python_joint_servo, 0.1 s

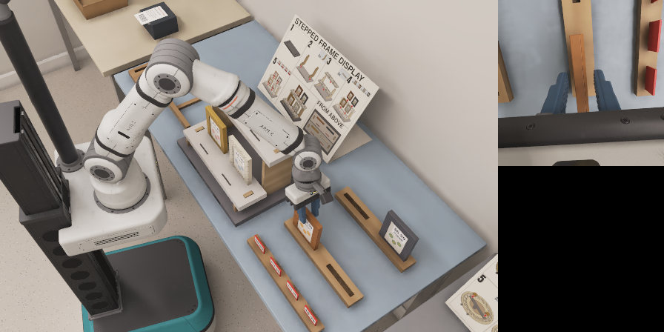R joints 25 28 105 -14 41 59, 540 -261 135, 5 -20 -98, -96 -28 1, 30. Torso joints 510. Base. Camera 205 -872 1252, 16 58 -80, 96 -27 0
arm.servo_j([0.434, 0.484, 1.833, -0.242, 0.708, 1.029])
arm.gripper.move(0.030)
torso.move(0.510)
base.move(0.000, 0.000, 0.000)

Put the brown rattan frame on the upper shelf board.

arm.servo_j([0.435, 0.496, 1.848, -0.250, 0.674, 1.041])
